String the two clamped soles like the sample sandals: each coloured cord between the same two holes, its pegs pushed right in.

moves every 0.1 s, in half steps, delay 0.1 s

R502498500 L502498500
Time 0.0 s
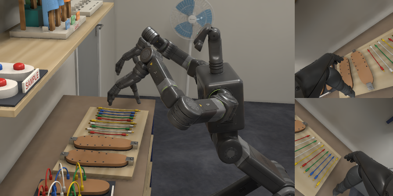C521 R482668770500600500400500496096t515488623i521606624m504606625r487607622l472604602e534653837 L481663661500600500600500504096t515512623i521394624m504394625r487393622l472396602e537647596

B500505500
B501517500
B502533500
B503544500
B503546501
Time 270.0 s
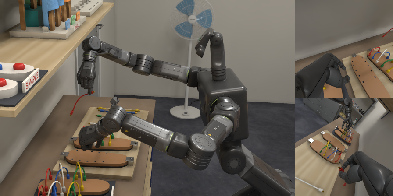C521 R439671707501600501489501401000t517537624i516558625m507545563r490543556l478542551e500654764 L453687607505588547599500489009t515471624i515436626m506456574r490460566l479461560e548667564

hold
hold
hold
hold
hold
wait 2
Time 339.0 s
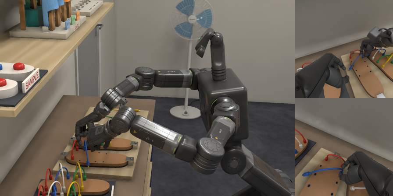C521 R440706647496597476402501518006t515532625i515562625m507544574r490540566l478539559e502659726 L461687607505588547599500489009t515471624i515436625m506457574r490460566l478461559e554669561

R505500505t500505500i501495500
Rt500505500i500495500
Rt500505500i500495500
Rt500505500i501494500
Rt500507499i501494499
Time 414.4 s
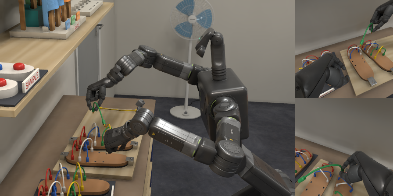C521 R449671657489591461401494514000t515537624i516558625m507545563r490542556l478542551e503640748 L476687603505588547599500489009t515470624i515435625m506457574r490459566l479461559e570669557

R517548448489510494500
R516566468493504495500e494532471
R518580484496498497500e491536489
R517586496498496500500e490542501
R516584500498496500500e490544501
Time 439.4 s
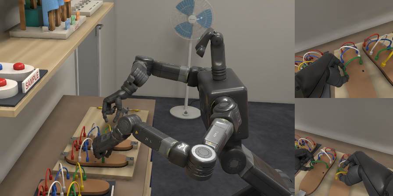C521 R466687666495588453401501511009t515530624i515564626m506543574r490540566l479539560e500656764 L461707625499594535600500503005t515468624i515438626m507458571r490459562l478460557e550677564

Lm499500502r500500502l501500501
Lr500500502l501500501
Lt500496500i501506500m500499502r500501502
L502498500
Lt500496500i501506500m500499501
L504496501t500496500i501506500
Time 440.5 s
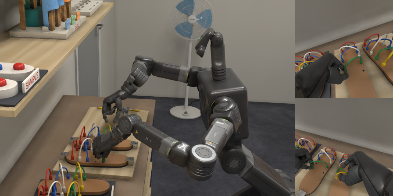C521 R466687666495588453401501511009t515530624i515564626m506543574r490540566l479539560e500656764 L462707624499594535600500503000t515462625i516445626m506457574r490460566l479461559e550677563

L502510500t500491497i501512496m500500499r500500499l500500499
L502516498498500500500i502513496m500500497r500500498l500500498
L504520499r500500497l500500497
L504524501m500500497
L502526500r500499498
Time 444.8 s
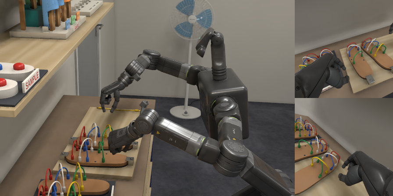C521 R461687694488597477407481468009t515530624i515564626m506543574r490540566l479539560e510654790 L481689605503589545600501492009t515471624i516436625m506456574r490460566l479461559e574668556

R489498567520472517500 L511492493502502498500
R489498569520472517500e536498547
R489498567520472517500e536500545 L500498502
R488504571520472517500e538506546
R488510573520472517500e539512544
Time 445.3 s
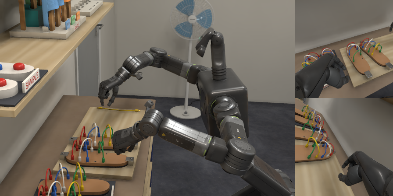C521 R457687712477597491422476442009t515530624i515564626m506543574r490540566l479539560e520655803 L484687601505588547599500489009t515471624i516436625m506456574r490460566l479461559e578667555

R488520577520472517500e541514542
R487530581520472515500e541518540
R487534583520472515500e543518538
R485536585520470517500
R486536585522470517500
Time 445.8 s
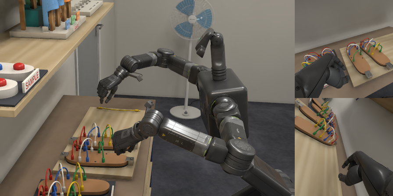C521 R453693733465594501442480421009t515530624i515564626m506543574r490540566l479539560e530659813 L484687601505588547599500489009t515471624i516436625m506456574r490460566l479461559e578667555

R486538585522472517500
R487534583520472517500
R487536583520470517500
R486536585520470517500
R487534583520472517500
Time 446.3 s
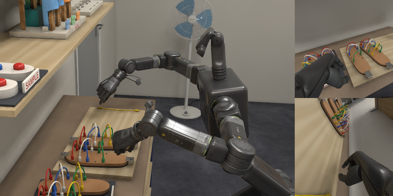C521 R449703755450587507468489406009t515530624i515564626m506543574r490540566l479539560e541665820 L484687601505588547599500489009t515471624i516436625m506456574r490460566l479461559e578667555

R488532573518476515500
R490524559516480512500
R495514534511488508500
R498502512503494504500
hold
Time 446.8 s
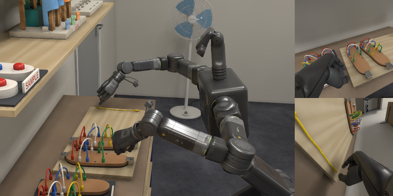C521 R446710772440579508487500401009t515530624i515564626m506543574r490540566l479539560e546668823 L484687602505588547599500489009t515471624i516436625m506456574r490460566l479461559e578667555

hold
R504518501t500502500i500498500
R506536501500498500500t500504499i501494499l500500499e498502500
R506538501t500501500i500498500l500500499
R502524500l501500500
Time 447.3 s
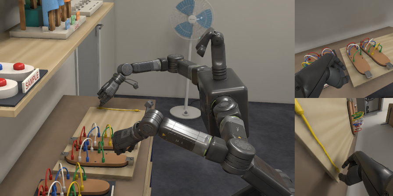C521 R446714771439579507489500401007t515531624i515562626m506543574r490540566l479539560e546669823 L484687601505588547599500489009t515471624i516436625m506456574r490460566l479461559e578667555

R502514500l500500501
hold
Ri500501500
hold
Rt500503500i500497500
Rt500505500i500495500
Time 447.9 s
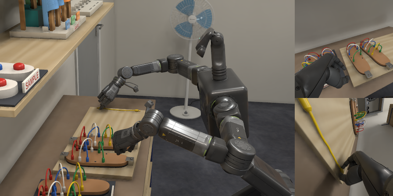C521 R446717771439579507489500401006t515531624i515562625m506543574r490540566l478539560e546670823 L484687601505588547599500489009t515471624i516436625m506456574r490460566l479461559e578667555

Ri501495500
Rt500504500i501493500
Rt500501500i501493499
Rt500503499i501494498l500500499
Rt501508497i502491496m500500498r500501498l501500498
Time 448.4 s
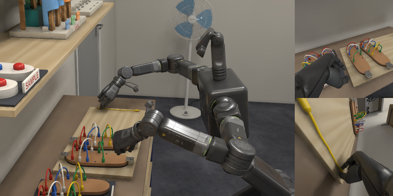C521 R446717771439579506489500401001t515535625i516559627m506543574r490540566l478539560e546670823 L484687601505588547599500489009t515471624i516436625m506456574r490460566l479461559e578667555

Rt501512496i502487495m500500497r500500497l501500497
Rm500500497
Rm500500497r500500497l501500497
Rm500500497r500500497
Rm500500497l500500498
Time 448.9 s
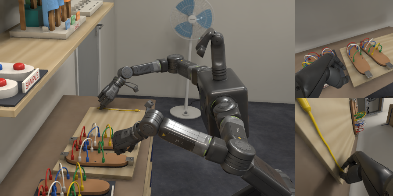C521 R446717771439579507489500401000t515537624i516558626m506544571r491540562l479539556e546670823 L484687601505588547599500489009t515471624i516436625m506456574r490460566l479461559e578667555

Rm500500497r499500497l500500498
hold
R500502502m500500497r500501497l500501498
R485498504
R467494506501500496500
R445494505501500496500t502509497i502490496m500500497r499501499l500501498
R435494505501500494500t501505499i501493498m500501498
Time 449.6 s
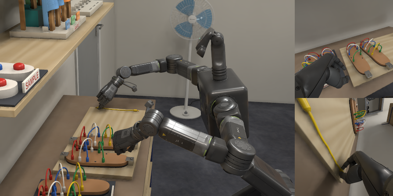C521 R443717772440579507489500401000t515536624i516557626m506544566r491541558l479540553e543670822 L484687602505588547599500489009t515471624i516436625m506456574r490460566l479461559e578667555

R432494507501500494500t501504499i501495499m500500499r499501500l500501500
R432494507501500496500m500500502r500501501l500500501
R441500506500500498500t500506498r500500502l501500502
R449508503500500498500m500500502
R463514503e464504467
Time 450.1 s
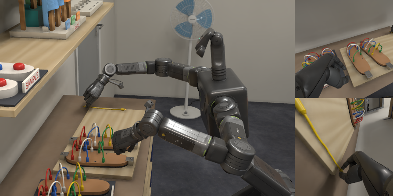C521 R426716774443582506489500401001t516535624i516558626m506544565r490542558l478541553e528672811 L484687601505588547599500489009t515471624i516436625m506456574r490460566l479461559e578667555

R477514503
R492508503
hold
hold
hold
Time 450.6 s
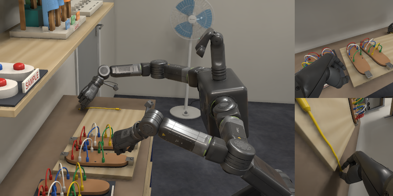C521 R420720774444582507489501401000t515536624i516558626m506544566r490542559l479541553e522673806 L484687601505588547599500489009t515471624i516436625m506456574r490460566l479461559e578667555

Rt500502499i500497499
Rt501500500i500499500
Rt500499500i500501500
Rt500499500i500502500
Rt500498500i500503500
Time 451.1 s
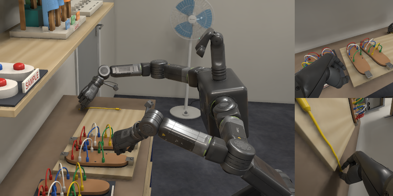C521 R420720774444582507489501401002t516534624i516558626m506544566r490542559l479541553e523673807 L484687601505588547599500489009t515471624i516436625m506456574r490460566l479461559e578667555

Rt500497500i500503500
Ri500505500m500500502r500500501l500499501
Ri499503499m500499504r500500503
Ri499501499m500499505r500500504l500499502
Rm500500505
